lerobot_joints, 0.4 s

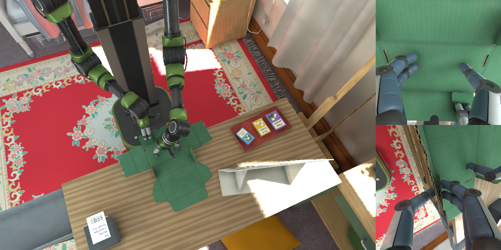R joints -25 -2 96 7 -105 32, 455 -70 901, 45 -6 -89, 89 -10 45, 4, tips 0 -10 143, 12 11 147, -12 11 146. L joints -18 21 61 40 -73 99, 563 -7 884, 0 0 -100, -1 -100 0, 80, tips 0 49 146, 12 -48 147, -12 -48 147. Torso joints 775. Base. Camera 1025 -110 2198, -38 18 -91, 40 92 1
{"right_j1.pos": -24.9, "right_j2.pos": -2.1, "right_j3.pos": 95.5, "right_j4.pos": 6.7, "right_j5.pos": -104.7, "right_j6.pos": 32.4, "right_grip.pos": 3, "right_thumb_x.pos": 0.0, "right_thumb_y.pos": -10.0, "right_thumb_z.pos": 143.4, "right_index_x.pos": 11.5, "right_index_y.pos": 11.3, "right_index_z.pos": 146.6, "right_middle_x.pos": -11.5, "right_middle_y.pos": 10.9, "right_middle_z.pos": 145.7, "left_j1.pos": -18.4, "left_j2.pos": 21.1, "left_j3.pos": 61.4, "left_j4.pos": 39.6, "left_j5.pos": -72.7, "left_j6.pos": 98.6, "left_grip.pos": 64, "left_thumb_x.pos": 0.0, "left_thumb_y.pos": 49.4, "left_thumb_z.pos": 146.0, "left_index_x.pos": 11.5, "left_index_y.pos": -48.2, "left_index_z.pos": 147.0, "left_middle_x.pos": -11.5, "left_middle_y.pos": -48.1, "left_middle_z.pos": 146.9, "t1.pos": 775.0, "forward.pos": 0.0, "left.pos": 0.0, "turn_left.pos": 0.0}

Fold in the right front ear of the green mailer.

{"right_j1.pos": -24.7, "right_j2.pos": -1.8, "right_j3.pos": 95.1, "right_j4.pos": 6.8, "right_j5.pos": -104.7, "right_j6.pos": 32.3, "right_grip.pos": 0, "right_thumb_x.pos": 0.0, "right_thumb_y.pos": -4.0, "right_thumb_z.pos": 141.4, "right_index_x.pos": 11.5, "right_index_y.pos": 7.3, "right_index_z.pos": 145.6, "right_middle_x.pos": -11.5, "right_middle_y.pos": 3.9, "right_middle_z.pos": 142.7, "left_j1.pos": -18.3, "left_j2.pos": 22.2, "left_j3.pos": 57.3, "left_j4.pos": 40.3, "left_j5.pos": -70.5, "left_j6.pos": 96.7, "left_grip.pos": 63, "left_thumb_x.pos": 0.0, "left_thumb_y.pos": 49.1, "left_thumb_z.pos": 146.0, "left_index_x.pos": 11.5, "left_index_y.pos": -47.4, "left_index_z.pos": 146.6, "left_middle_x.pos": -11.5, "left_middle_y.pos": -48.4, "left_middle_z.pos": 146.9, "t1.pos": 774.8, "forward.pos": 0.0, "left.pos": 0.1, "turn_left.pos": 0.0}
